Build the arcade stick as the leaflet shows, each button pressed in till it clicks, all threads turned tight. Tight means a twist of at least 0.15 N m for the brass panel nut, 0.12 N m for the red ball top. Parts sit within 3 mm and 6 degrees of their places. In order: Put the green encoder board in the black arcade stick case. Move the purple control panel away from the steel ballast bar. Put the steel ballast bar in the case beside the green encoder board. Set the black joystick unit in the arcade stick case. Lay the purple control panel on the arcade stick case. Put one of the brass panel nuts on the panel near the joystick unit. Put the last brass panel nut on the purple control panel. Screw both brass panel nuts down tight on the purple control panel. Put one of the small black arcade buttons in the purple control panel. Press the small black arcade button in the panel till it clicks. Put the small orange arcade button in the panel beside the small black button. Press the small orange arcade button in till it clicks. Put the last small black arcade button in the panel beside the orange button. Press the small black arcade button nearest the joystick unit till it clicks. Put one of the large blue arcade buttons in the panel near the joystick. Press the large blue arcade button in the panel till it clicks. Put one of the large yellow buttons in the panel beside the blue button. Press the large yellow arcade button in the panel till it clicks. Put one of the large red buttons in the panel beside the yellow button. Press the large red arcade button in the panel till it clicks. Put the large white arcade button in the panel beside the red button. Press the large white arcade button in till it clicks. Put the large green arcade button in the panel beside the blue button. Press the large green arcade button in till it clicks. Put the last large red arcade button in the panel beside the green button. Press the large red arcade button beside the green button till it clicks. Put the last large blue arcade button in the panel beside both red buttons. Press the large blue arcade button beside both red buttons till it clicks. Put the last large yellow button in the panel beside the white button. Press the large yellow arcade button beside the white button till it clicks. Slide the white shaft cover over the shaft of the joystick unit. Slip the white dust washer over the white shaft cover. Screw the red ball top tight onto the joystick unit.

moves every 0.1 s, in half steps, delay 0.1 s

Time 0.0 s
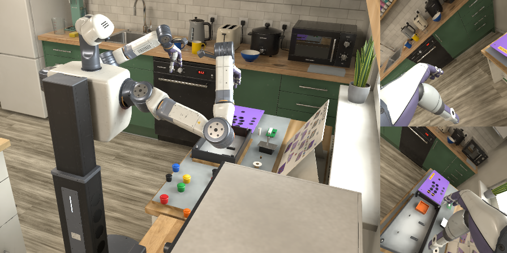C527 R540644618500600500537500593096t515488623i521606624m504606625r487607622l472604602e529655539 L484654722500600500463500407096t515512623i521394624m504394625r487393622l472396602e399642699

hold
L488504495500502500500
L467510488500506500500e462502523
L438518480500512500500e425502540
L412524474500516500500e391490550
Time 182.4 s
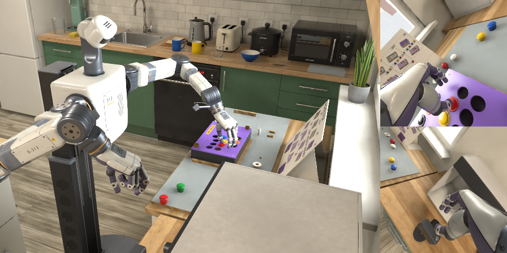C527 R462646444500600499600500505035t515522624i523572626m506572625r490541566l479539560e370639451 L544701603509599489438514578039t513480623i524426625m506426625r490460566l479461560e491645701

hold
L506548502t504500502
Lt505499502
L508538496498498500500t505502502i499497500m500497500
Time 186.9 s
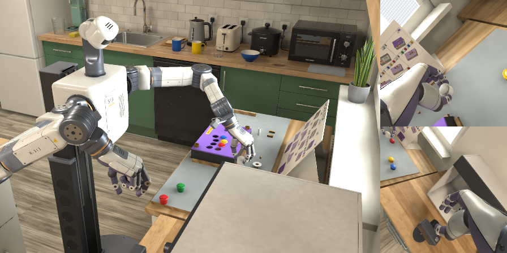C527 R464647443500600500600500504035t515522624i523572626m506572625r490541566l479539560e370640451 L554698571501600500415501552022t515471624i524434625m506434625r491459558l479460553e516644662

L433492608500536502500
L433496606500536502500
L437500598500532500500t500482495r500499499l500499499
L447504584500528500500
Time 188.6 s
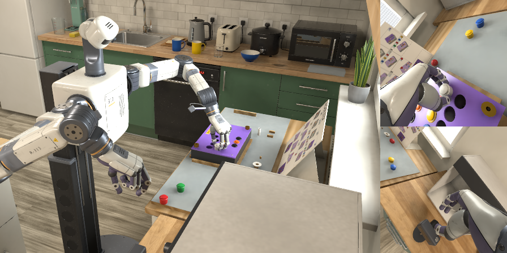C527 R464647444500600500600500504035t515522624i523572626m506572625r490541566l479539560e370639451 L535703601500600500437500578022t514471624i524434625m506434625r490457556l478458551e494645699

Lt500503500i500497500m500497500
Lt500505500i500495500m500495500
L500496500t500508500i500492500m500492500r500500503l500502504
L500482500498502498500t500506500i500495500m500495500r500501504l500501503
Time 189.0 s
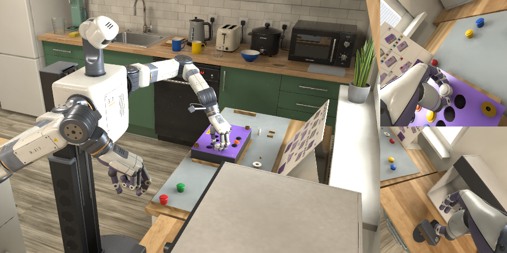C527 R464647444500600500600500505035t515522624i523572626m506572625r490541566l479539560e370639451 L535703601500600500437500578029t514475624i524431625m506431625r490457556l478458551e494645699

L502468498496502494500m500498500r500502507l501502506
L508466490490500490500r500501504l501501503
L517474479486498488500t501500500r500500504l500500503
L521496475486500490500r500500502l500500502
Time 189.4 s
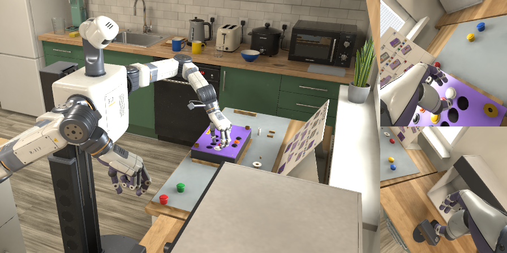C527 R464647444500600500600500505035t515522624i523572626m506572625r490541566l479539560e370639451 L536699601503600497438505578039t514480624i524426625m506426625r490459562l479461556e493644700

L519516477490500492500r500500502
L512534486r500500502l500500502
L506538492r500500502
L502540498r500501501l501500501
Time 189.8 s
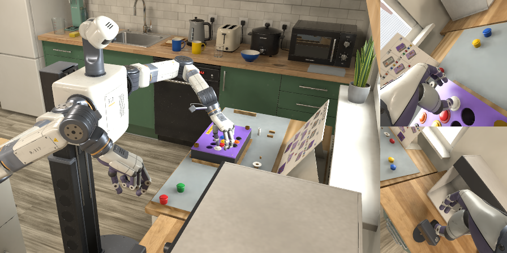C527 R464647443500600500600500504035t515522624i523572626m506572625r490541566l479539560e370639451 L539700596509599490438513577039t515480624i524426625m506426625r490459565l478461558e494646698

L500548500500500500500
L504550500
L506550500
Lt504500502
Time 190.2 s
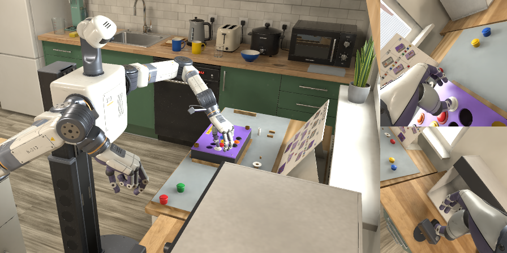C527 R462646444501600499600499505035t515522624i523572626m506572625r490541566l479539560e370639451 L539701596510599490438514577039t512480623i524426625m506426625r490460566l479460559e495647698

Lt505500502
hold
L502542496496498500500t506503503i500498500m500498500
L494532486498494500500t507503503
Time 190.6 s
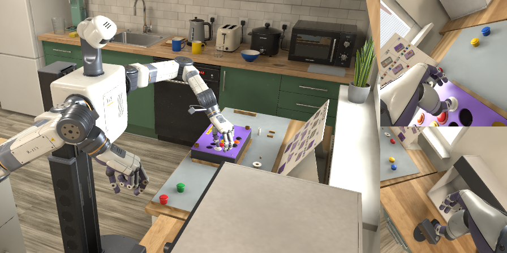C527 R462647444500600499600500505035t515522624i523572626m506572625r490541566l479539560e370639451 L539701596509599491438513578039t512480623i524426625m506426625r490460566l479460559e495647697

L477526465498488502500t508504503m500498500e519514475
L452526437500480504500t511504502e537524457
L429528416498474504500t518502502e552530430
L421524406500470504500t516500501
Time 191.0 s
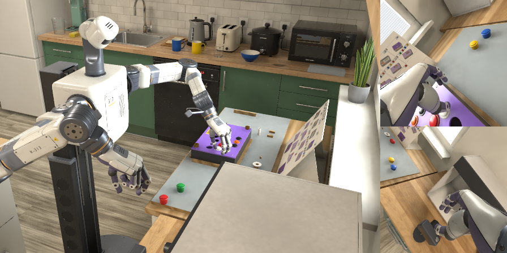C527 R464647444500600499600500504035t515522624i523572626m506572625r490541566l479539560e370640451 L533703588507600494432510572045t511484625i524424625m506424625r490460566l479460559e499647693

L423516410500470504500t506499500
L427506412502470504500t496498499
L427506414502470504500t494499499e552530364
L427504412504470504500e543528351
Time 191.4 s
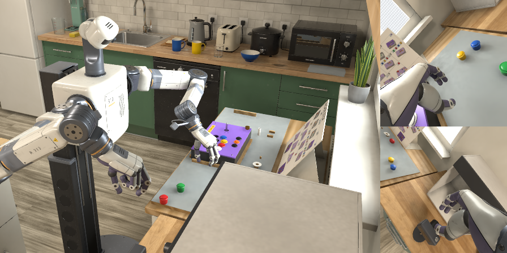C527 R464647444500600499600500504035t515522624i523572626m506572625r490541566l479539560e370639451 L519705571506600496418507557044t518483625i524424625m506424625r490460566l479460559e510655673

L427506412504472506500e531524351
L425506410504472506500e517528345
L431508418502474506500e502526356
L438508426502476504500e492526372
